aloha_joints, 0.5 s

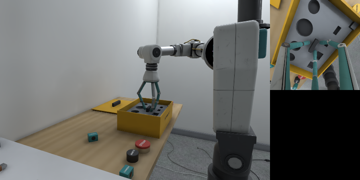R joints 114 72 -110 129 -88 86 52, 363 -258 84, 1 -3 -100, -100 -7 0, 39, tips 0 -28 199, 23 13 199, -21 12 199. Torso joints 284. Base. Camera 79 539 343, 42 -89 -19, -90 -43 2
[1.993, 1.252, -1.921, 2.259, -1.540, 1.503, 0.914, 0.23, 0.000, -0.028, 0.199, 0.023, 0.013, 0.199, -0.021, 0.012, 0.199, 0.284, 0.000, 0.000, 0.000]

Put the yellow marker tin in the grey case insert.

[2.048, 1.304, -1.871, 2.260, -1.473, 1.587, 0.848, 0.23, 0.000, -0.028, 0.199, 0.024, 0.014, 0.199, -0.024, 0.013, 0.199, 0.284, 0.000, 0.000, 0.000]
